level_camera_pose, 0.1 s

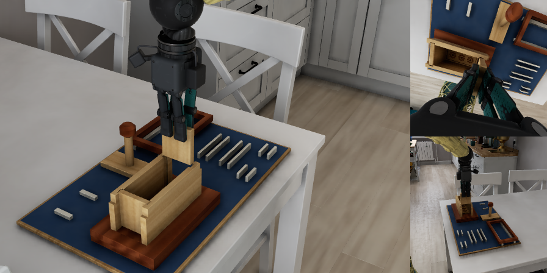R -41 516 873, 0 100 0, 53 0 85, 11. Camera 1448, 1 52 85, 100 -2 0
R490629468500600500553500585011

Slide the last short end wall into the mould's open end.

R490630468500600500553500585000
